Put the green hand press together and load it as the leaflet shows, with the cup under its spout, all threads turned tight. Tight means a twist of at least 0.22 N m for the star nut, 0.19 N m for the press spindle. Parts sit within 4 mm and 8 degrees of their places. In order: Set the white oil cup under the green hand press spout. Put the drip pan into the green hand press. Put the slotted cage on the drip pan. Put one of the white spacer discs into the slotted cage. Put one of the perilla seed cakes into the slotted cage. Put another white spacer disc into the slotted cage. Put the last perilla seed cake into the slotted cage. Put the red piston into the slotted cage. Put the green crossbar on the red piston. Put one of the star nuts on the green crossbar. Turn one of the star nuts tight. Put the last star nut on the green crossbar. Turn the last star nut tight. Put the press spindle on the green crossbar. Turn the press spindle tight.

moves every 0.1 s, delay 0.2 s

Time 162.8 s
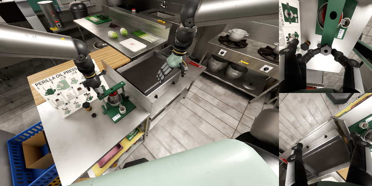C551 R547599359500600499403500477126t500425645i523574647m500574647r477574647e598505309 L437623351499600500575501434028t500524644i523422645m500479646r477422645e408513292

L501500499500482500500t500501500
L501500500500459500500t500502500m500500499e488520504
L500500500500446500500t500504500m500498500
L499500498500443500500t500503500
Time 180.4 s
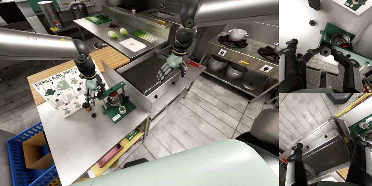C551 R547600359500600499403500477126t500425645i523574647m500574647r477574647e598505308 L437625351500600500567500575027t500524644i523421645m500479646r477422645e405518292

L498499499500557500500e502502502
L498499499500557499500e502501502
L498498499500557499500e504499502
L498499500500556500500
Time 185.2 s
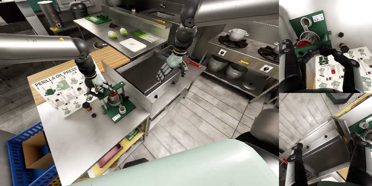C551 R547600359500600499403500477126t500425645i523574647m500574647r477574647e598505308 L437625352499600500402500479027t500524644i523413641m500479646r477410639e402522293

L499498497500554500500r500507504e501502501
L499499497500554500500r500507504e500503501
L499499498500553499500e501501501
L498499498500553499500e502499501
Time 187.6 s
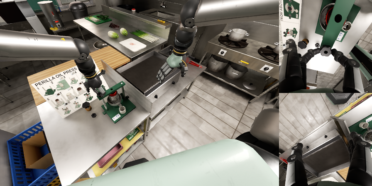C551 R547599359500600499403500477126t500425645i523574647m500574647r477574647e598505308 L437625352499600500583500444027t500524644i523413641m500480646r477421645e404520293

Lt500478491m500532484
Lt500490497i500499500m500516495
Lt500501500m500500501
Lm500499500
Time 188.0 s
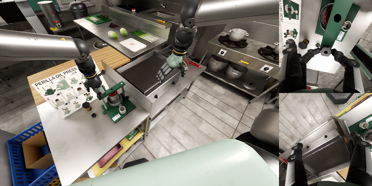C551 R547599359500600499403500477126t500425645i523574647m500574647r477574647e598505308 L437625352499600500583500444027t500524644i523413641m500480646r477421645e404520293

hold
Lt500500499i500502501m500500499
Lt500501500m500499500
Lt500505500i500499499m500494500r500496498
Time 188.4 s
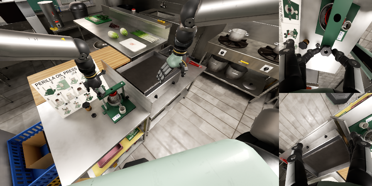C551 R547599359500600499403500477126t500425645i523574647m500574647r477574647e598505308 L437624352499600500582500443032t500527645i523413641m500478646r477421645e404519293

L499497498t500506500i500490494m500492500r500487492
L499493498i500487491m500494500r500483489
L497487498501496500500t500502500i500487491m500498500r500484489
L492480496501487500500t500502500i500491493m500498500r500488492
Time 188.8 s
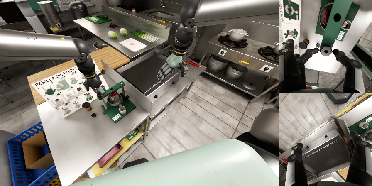C551 R547599359500600499403500477126t500425645i523574647m500574647r477574647e598505308 L437623352499600500582500443043t500531644i523407637m500471647r477411639e404519292

L486477493500477500500t500501500r500492494
L482481491500469500500i500497497r500495496
L479488490500465500500
L480494491500466500500
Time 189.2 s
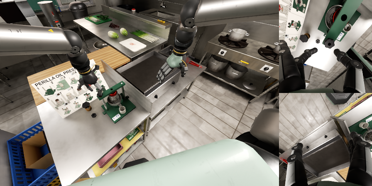C551 R547599359500600499403500477126t500425645i523574647m500574647r477574647e598505309 L431615350499600500596501472045t500533644i523399631m500470647r477399630e399516288

L482497491500469500500i500497497
L482500491500469500500i500497497
L481504491500467500500i500497497
L480513490500465501500
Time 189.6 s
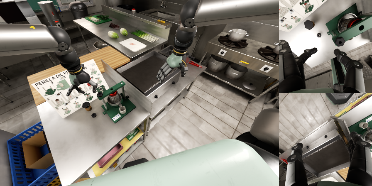C551 R547599359500600499403500477126t500425645i523574647m500574647r477574647e598505308 L423613346500600500597500522046t500533644i523401632m500469647r477398630e391518283

L481526490500467501500i500497498
L486542492500475500500
L491553495500484500500i500496496
L496558497i500498498e500532511
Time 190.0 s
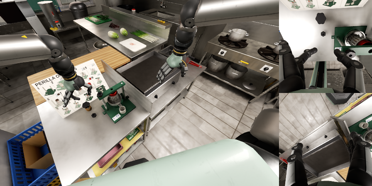C551 R547599359500600499403500477126t500425645i523574647m500574647r477574647e598505309 L415625343500600500577500564046t500533644i523400631m500469647r477398629e384527282

L499559498e505530513
L501556498501500500500
L501552497
L500542498
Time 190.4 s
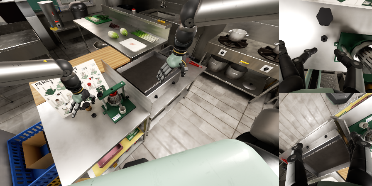C551 R547599359500600499403500477126t500425645i523574647m500574647r477574647e598505308 L414651343500600499573501569046t500533644i523398629m500469647r477398629e385541286

L500530499
L500519498
L500510498
L501504499
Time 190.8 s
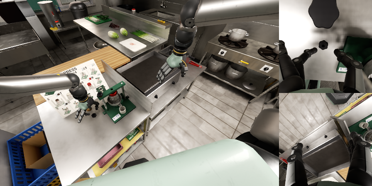C551 R547599359500600499403500477126t500425645i523574647m500574647r477574647e598505308 L414666343500600500573500569046t500533644i523398629m500469647r477398629e387550289

hold
hold
L498507496500503500500m500501500
L497515493500507500500t500497500m500503500e498517498
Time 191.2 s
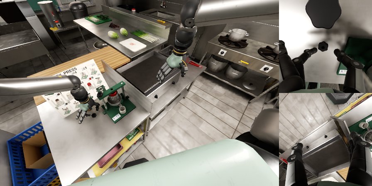C551 R547599359500600499403500477126t500425645i523574647m500574647r477574647e598505309 L414667343500600500573500569046t500533644i523398629m500469647r477398629e387551289

L498517493t500494499i500501501m500509498r500501501
L499513496500502500500t500499500i500499500m500501500r500500499
L500509499t500497500m500502500
L500504500t500496501m500503501r500499499
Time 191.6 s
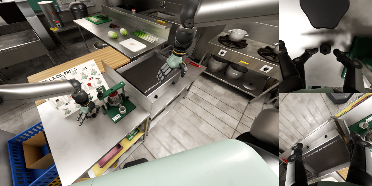C551 R547600359500600499403500477126t500425645i523574647m500574647r477574647e598505309 L414675341500600500577500564037t500530644i523398629m500475646r477398630e387557289

Lt500492501m500508501
Lt500490500m500504500
Lt500495500m500505500
Lt500495498i500500499m500510496r500502501
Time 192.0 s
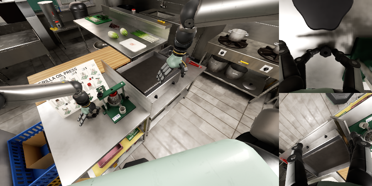C551 R547600359500600499403500477126t500425645i523574647m500574647r477574647e598505309 L413676341500600500577500563031t500525645i523398630m500477647r477397629e387558289

Lt500487495i500503502m500526490r500506505
Lt500478490i500505505m500538481r500506505
Lt500476490i500506505m500537481r500506505
L500496499t500480493i500506504m500530487r500506505
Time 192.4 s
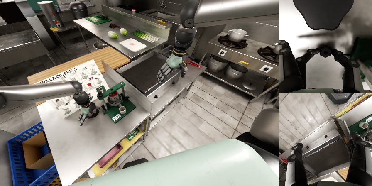C551 R547600359500600499403500477126t500425645i523574647m500574647r477574647e598505309 L413676341500600500577500563028t500524645i523403634m500479646r477401632e387558289

L500493499t500487496i500507505m500521493r500507505
L500487499t500489497m500518494r500507504
L500483499i500506504r500507504
L500483499r500507504
